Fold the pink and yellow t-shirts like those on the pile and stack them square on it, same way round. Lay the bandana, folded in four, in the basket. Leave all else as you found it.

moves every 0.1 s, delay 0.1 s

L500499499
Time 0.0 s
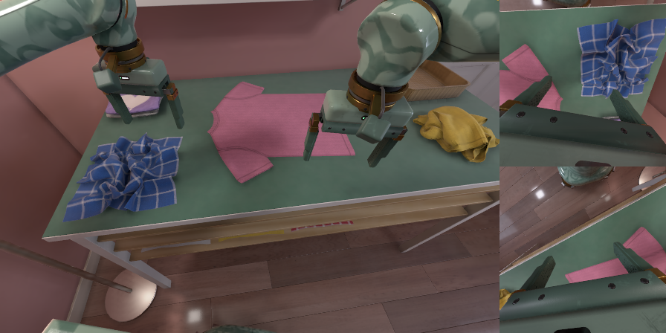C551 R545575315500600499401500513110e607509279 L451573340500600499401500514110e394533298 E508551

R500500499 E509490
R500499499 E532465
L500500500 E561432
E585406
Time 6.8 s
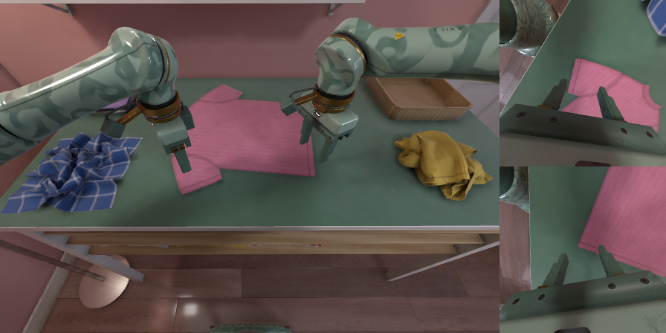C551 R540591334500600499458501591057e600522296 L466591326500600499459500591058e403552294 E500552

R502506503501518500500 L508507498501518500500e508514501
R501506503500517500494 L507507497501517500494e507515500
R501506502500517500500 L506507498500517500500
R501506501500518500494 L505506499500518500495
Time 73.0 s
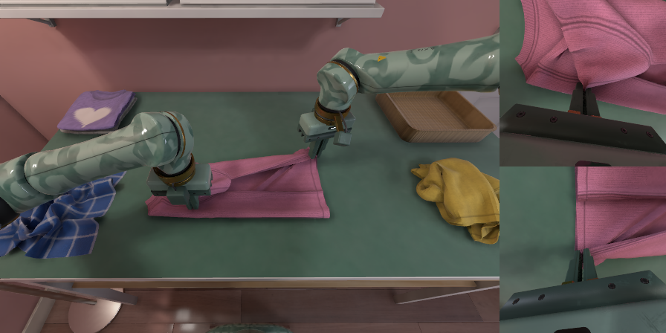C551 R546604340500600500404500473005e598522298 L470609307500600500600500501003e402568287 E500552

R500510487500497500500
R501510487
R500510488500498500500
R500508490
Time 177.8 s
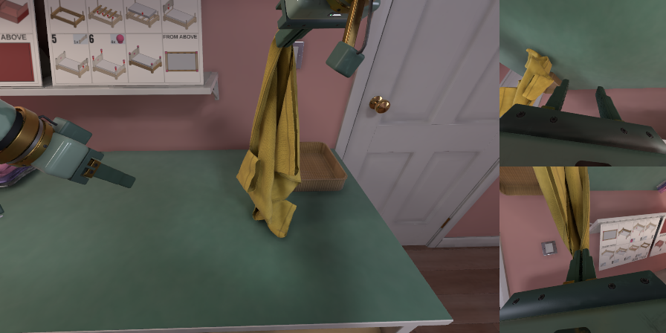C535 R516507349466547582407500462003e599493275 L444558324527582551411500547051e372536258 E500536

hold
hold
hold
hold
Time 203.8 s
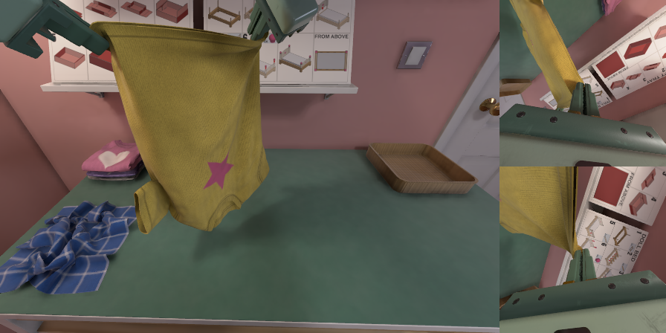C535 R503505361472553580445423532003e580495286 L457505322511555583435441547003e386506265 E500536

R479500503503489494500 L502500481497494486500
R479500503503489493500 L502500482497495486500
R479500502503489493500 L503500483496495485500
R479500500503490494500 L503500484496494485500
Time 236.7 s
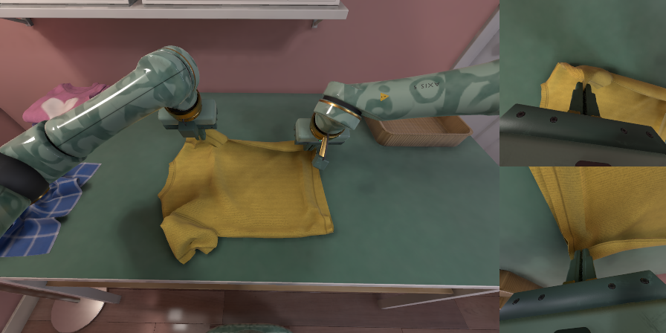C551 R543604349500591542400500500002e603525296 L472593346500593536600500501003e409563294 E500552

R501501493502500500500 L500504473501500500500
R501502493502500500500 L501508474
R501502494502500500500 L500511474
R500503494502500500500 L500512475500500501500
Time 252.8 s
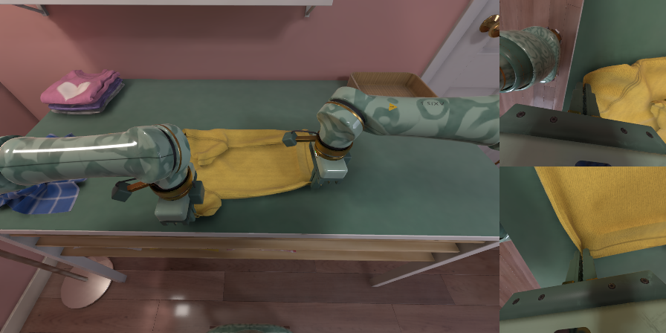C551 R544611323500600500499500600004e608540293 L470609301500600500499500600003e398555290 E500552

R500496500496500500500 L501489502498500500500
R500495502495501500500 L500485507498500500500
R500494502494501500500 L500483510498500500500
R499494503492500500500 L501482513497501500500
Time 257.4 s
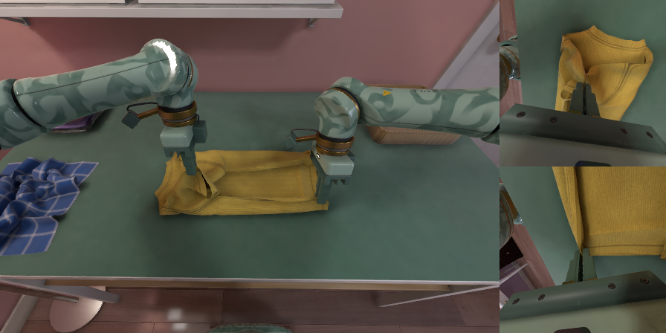C551 R544606310500592461499539592004e605539295 L470596324500597475499525597003e408544298 E500552

R499501508492500500500 L499507519491500500500
R500501508492500499500 L500509519491500500500
R500502507492500500500 L500510518492500500500
R499501505493500500500 L499509514494500500500
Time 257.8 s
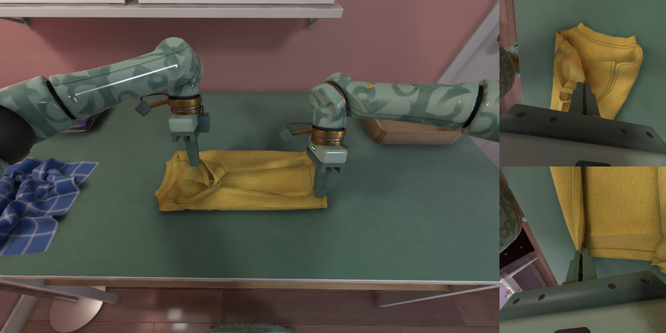C551 R543607314500586449499551586004e599539298 L470600333500592461499539592003e418546302 E500552

R500501503495500500500 L500507509495500500500
L500504504
R500500500499500500500
hold
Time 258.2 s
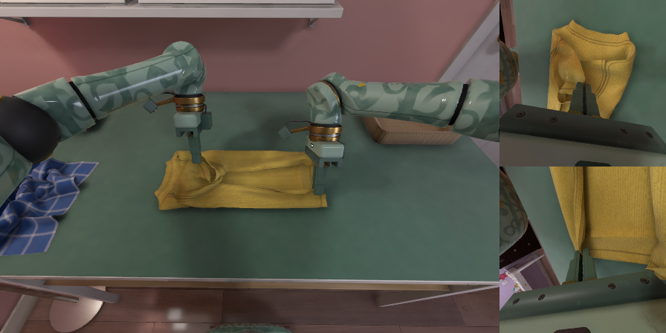C551 R543607315500584446499554584004e596540300 L470602335500591458499542591003e422547303 E500552

hold
L500499500
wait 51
R500500501499500500500 L500501501499500500500
R500501502497500500500 L500503503497500500500
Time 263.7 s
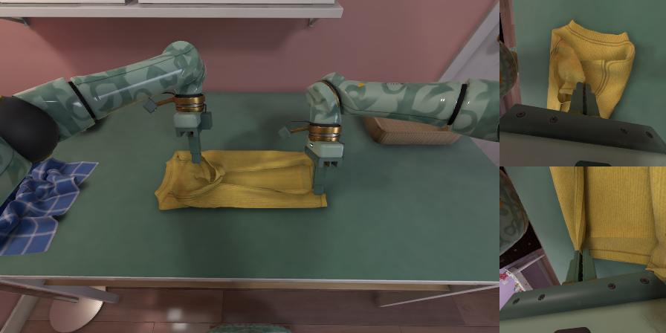C551 R543607315500584446499554584004e596540300 L470602335500591458499542591003e422547303 E500552

R500503504495500500500 L500505506496500500500
R500503505494500500500 L500505508495500500500
R500502504494500500500 L500505507496500500500
R500501503496500500500 L500503504497500500500
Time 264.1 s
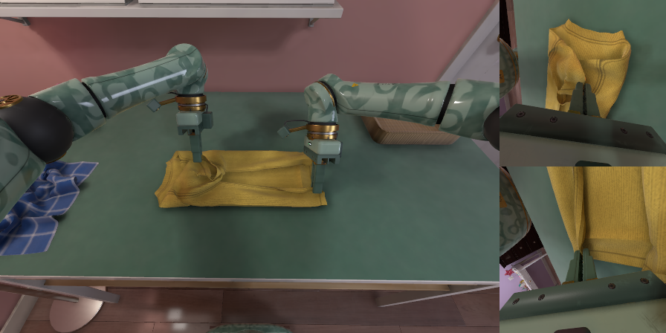C551 R543608317500579439499561579004e591541302 L470604338500587451499549587003e429548305 E500552

L499501501
L500500500
hold
hold
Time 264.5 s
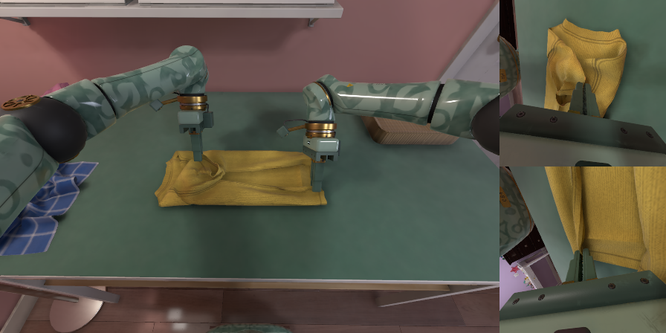C551 R543609317500578437499563578004e590541302 L470605339500587450499550587003e431548305 E500552

hold
R500500500500500500522 L500499499500500500523
hold
hold
hold
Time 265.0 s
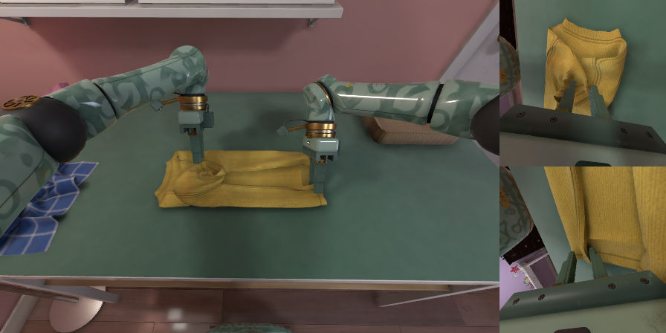C551 R543609317500578437499563578026e590541302 L470605339500587450499550587026e431548305 E500552

hold
R500499499
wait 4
R499499505 L500500505
R499498512 L499500510502500500500
R500498519501500499500 L499499514505500500500
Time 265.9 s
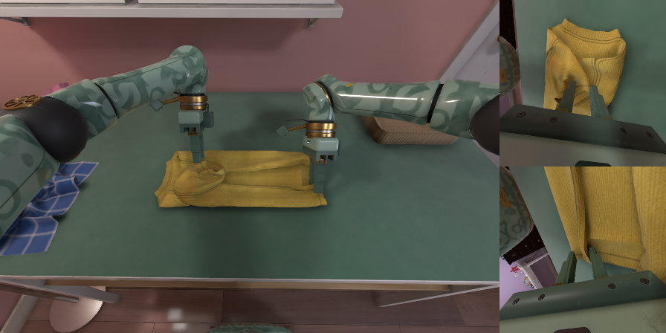C551 R543609319500578437499563578026e588541303 L470605340500587450499550587026e433548305 E500552

R500497523503499499500 L498496517508500500500
R500495518506498501500 L497492514510502499500
R500494512508496502503 L496490509511506498500
R500494505509494503500 L495490505510510497500
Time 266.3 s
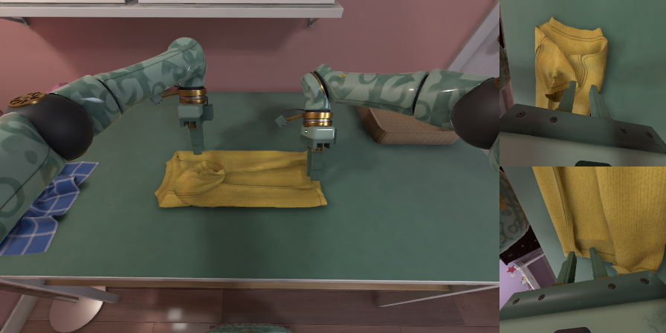C551 R543607328501582443496557582029e584539304 L468602347500593463503537593026e431547305 E500552

R499493502509492504500 L495492502508512497503
R499491501510492504500 L495492501506513497500
R498489500510492504500 L494492500506513496504
R498487498510492504500 L492490500507513496500
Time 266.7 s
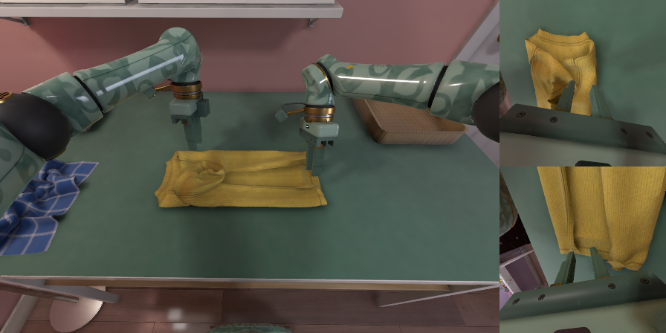C551 R543604329502589454485546588029e590535302 L466599348499596472520528594030e424546304 E500552

R497485498509491504503 L492490499506514497500
R497484497509491504500 L492489499506514497500
R497484497509492504500 L492489500506513497500
R498486497508494503500 L492491499505510497500
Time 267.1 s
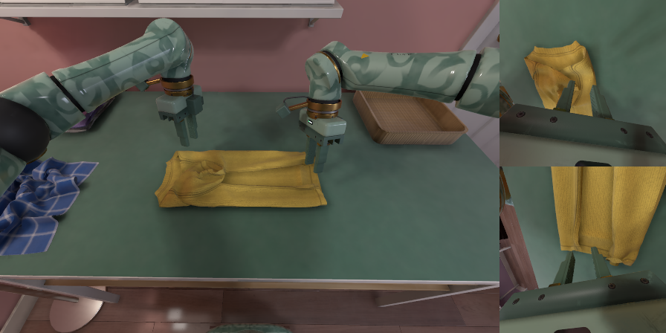C551 R541597328501595469469530590032e596531300 L462594348499599483543516589030e416546301 E500552

R498489497505495502500 L494493499503507498503
R499494498 L497496499502504499500
R500498499501500501500
hold
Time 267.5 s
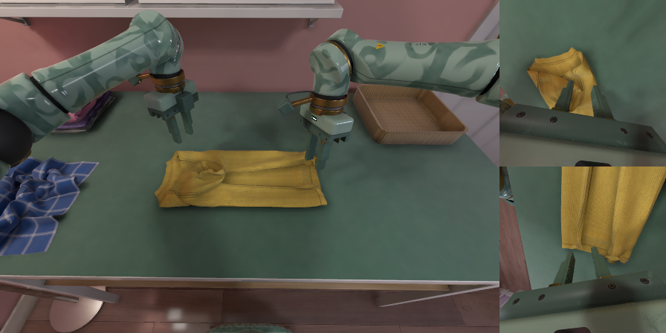C551 R541594327501596474465525590032e598529299 L461593348500599487549511586033e413547300 E500552

R500500499500500500500
hold
hold
hold
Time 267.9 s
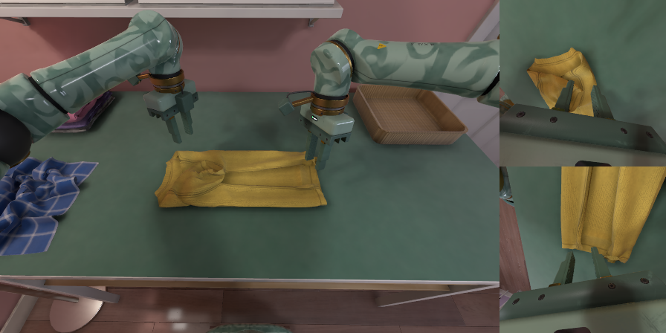C551 R541594327501597474465524590032e598529299 L461593348500599487549512586033e414547300 E500552

B500501500
B501509500
B501523501
B501534502
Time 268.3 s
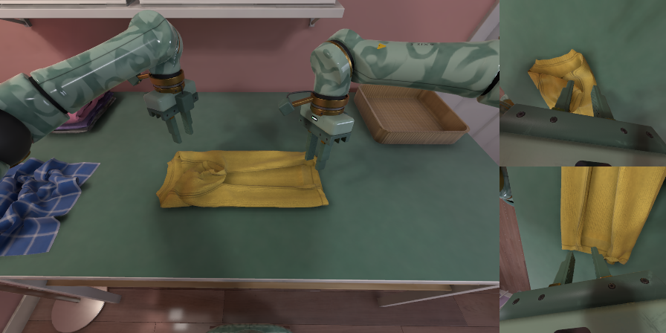C551 R541595327500597474465524590032e597529299 L460592348500599487549512586033e412547300 E500552

B501537502
B501531502
B501517501
L504499499
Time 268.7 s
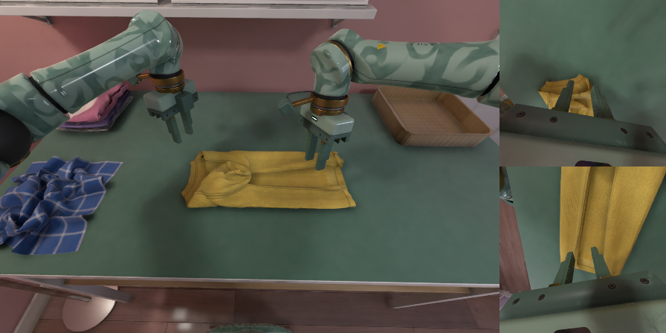C551 R541594327501597474465525590032e599529299 L461593348501599487549511587033e414547300 E500552

hold
hold
hold
hold
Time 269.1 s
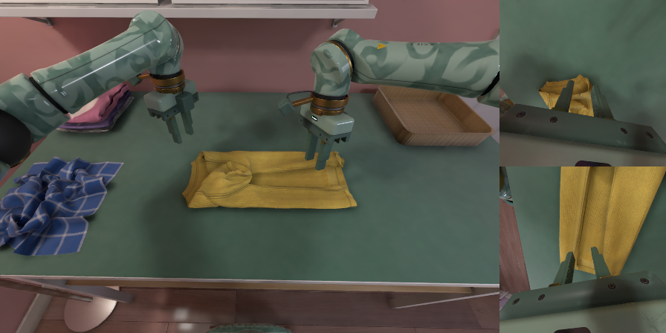C551 R541594327501597474465525590032e598529299 L461593348500599487549512587033e414547300 E500552

hold
L504499496500503500500
L508500493500506499500
L514500489500510498500
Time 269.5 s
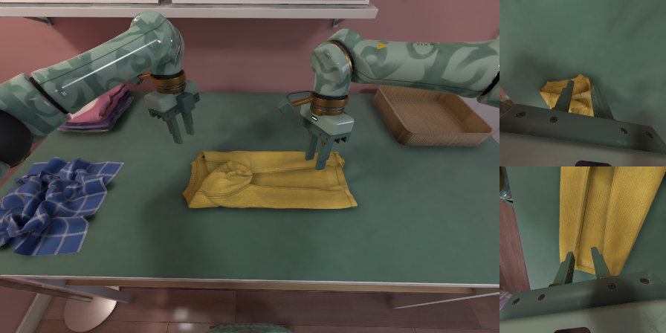C551 R541594327501597474465525590032e598529299 L463593346500599487554511583033e414547300 E500552

L518500486499513498500
L520500484499515498500
L519500485499515498500
L518501486499515498500
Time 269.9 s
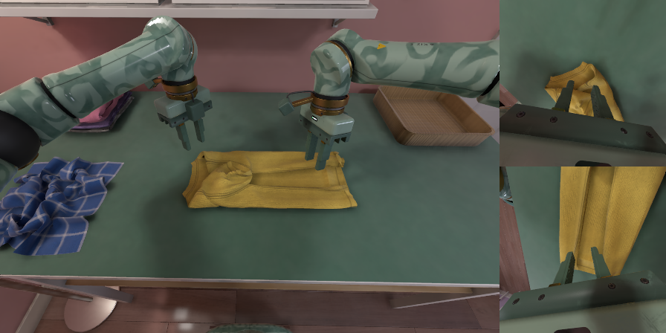C551 R541594327501597474465525590032e598529299 L470593340500599485569510571033e416548301 E500552

L517501486499515498497
L516501486499515498500
L516501486499515497500
L515502487499515497500
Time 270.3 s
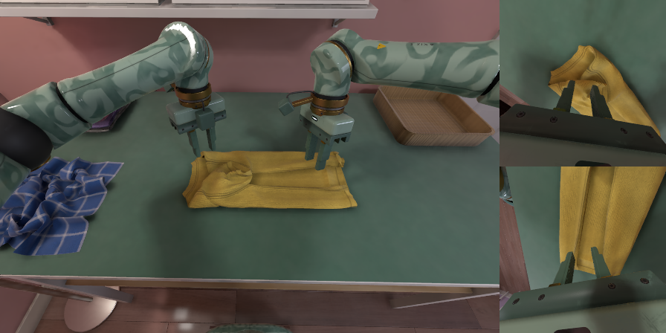C551 R541594327501597474465525590032e598529299 L478594335500599484584508554030e419550302 E500552

L513502488500515498500
L512502489500515498500
L511502489499515498500
L511503488498514498500
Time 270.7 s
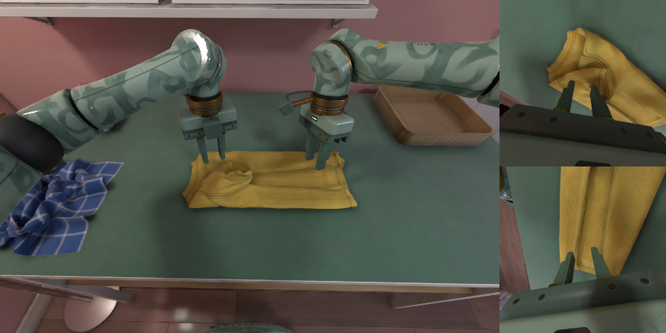C551 R541594327501597474465525590032e598529299 L483595329500599483595506531030e422553302 E500552

L511504486498513498500
L512507484498511498500
L513510483498510498500
L512513483497510497500e508517497
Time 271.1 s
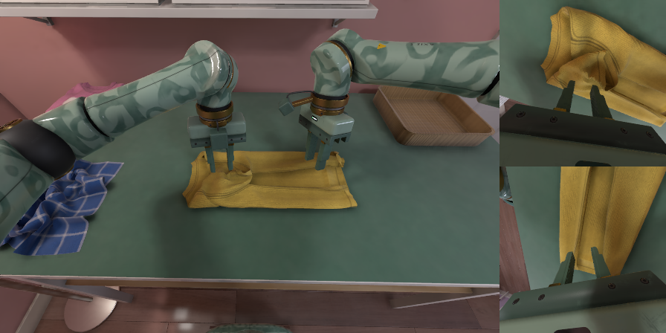C551 R541594327501597474465525590032e598529299 L488598324500598480599504516030e425556302 E500552

L511515485497510497500e508519496
L508516490497510498500e508518496
L505517496498508499500
L503515506499505499500
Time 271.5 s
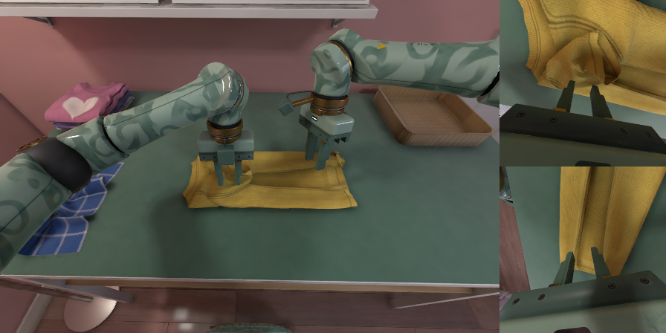C551 R541594327501597474465525590032e598529299 L492605319500597476600501502030e428564300 E500552

L501512515
L501507521500500500497
L500502523
L500499524
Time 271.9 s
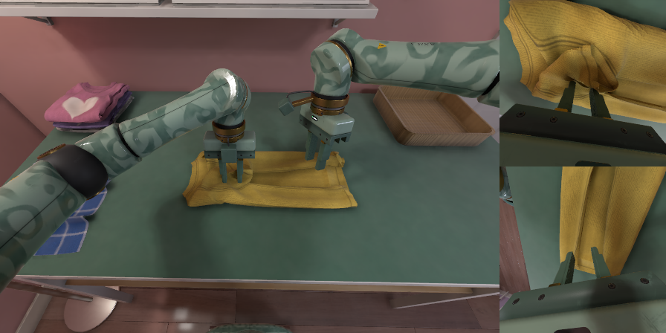C551 R541594327501597474465524590032e598529299 L492608327499597475600501500027e433566300 E500552

L500499524
L499499524502500500500
L498498525504500500504
L497493523506500500500
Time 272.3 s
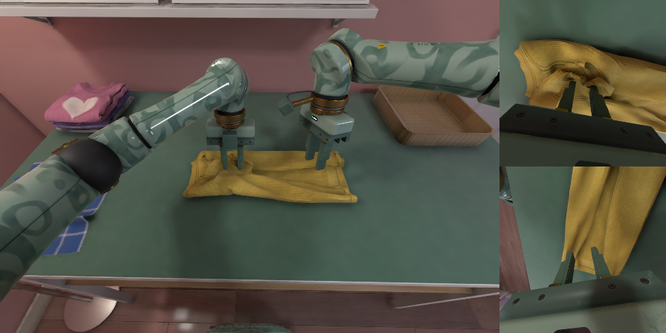C551 R541594327501597474465525590032e598529299 L492608339499598478600501500031e439564302 E500552

L496488519507500500506
L492484514508500500500
L488483509508500500505
L483485505507500500500
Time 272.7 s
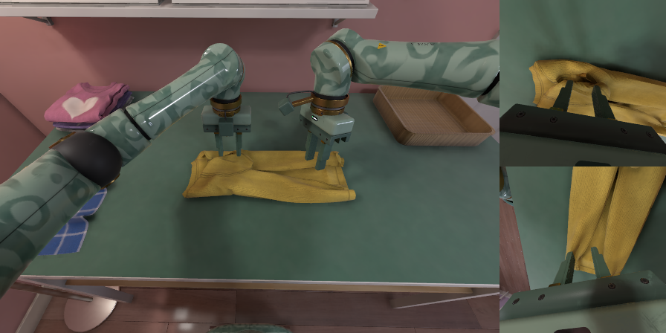C551 R541594327501597474465525590032e598529299 L489602345499599488600501500041e437561302 E500552

L479489503506500500503e479502497
L477492502505500500500
L476494502504500500500
L477495501504500500500
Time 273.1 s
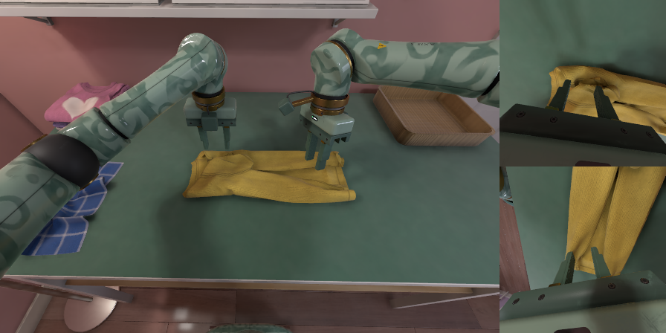C551 R541594327501597474465525590032e598529299 L479599346500600496600500500044e427562301 E500552

L477495500503500500504
L481495500502500500500
L486496500502500500500
hold
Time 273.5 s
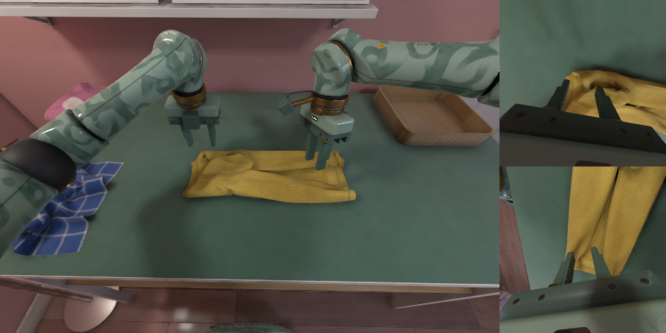C551 R541594327501597474465525590032e598529299 L471597346500600500600500500048e420562299 E500552

hold
L500500500
hold
L500499499
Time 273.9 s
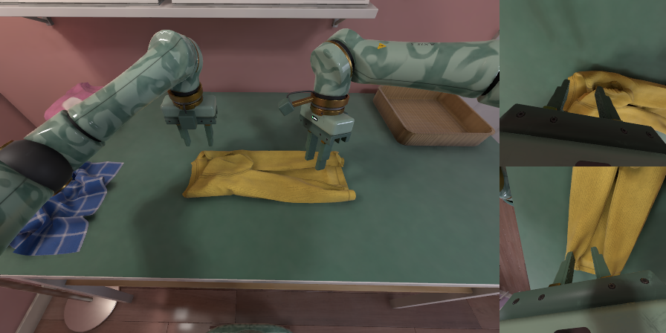C551 R541594327501597474465525590032e598529299 L470597346500600500600500500048e419562299 E500552

R499500499501497500500 L502499497
R498500498503493500503 L505499495501500500503
R497501496504490501500 L508500493502500500500
R497501496505487501500 L510500491503500500500
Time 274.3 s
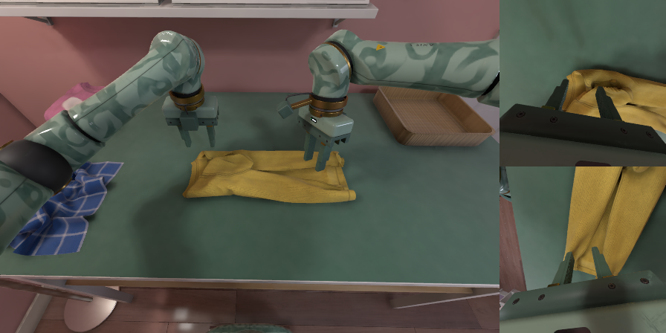C551 R540595326502597477457521588035e598529298 L472597345500600502600500500051e419562299 E500552

R497502496506486501500 L510500491503500500500
R496502496506485501500 L510500491502500500503
R496502496506485501500 L510500491502500500500
R496502497505486501503 L510500492503500500500
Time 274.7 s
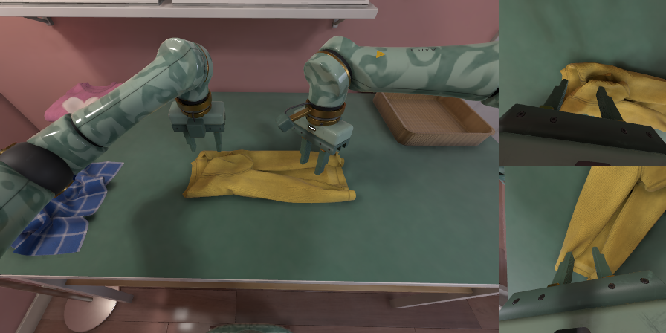C551 R539596325505599487438513577035e599528298 L477597341500600506600500500054e420563298 E500552

R496502497505486501500 L509501492503500500500
R496502497506485501500 L509501492502500500504
R496502497506485501500 L508501492502500500500
R496502497506486501503 L508500493503500500500
